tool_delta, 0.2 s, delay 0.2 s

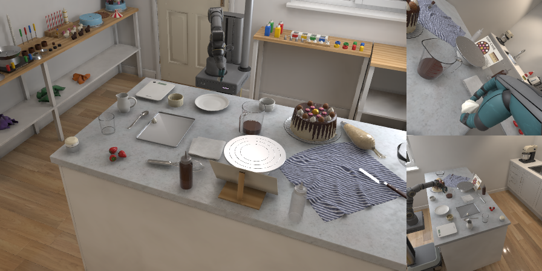R 103 928 1876, -1 100 0, 8 0 -100, 13, tips 13 21 104, 13 57 105, 6 37 54. Base. Camera 1162, 1 57 82, 100 -1 0

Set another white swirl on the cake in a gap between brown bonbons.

R556484487500500491487t501509498i501492498m500500500 B500500500
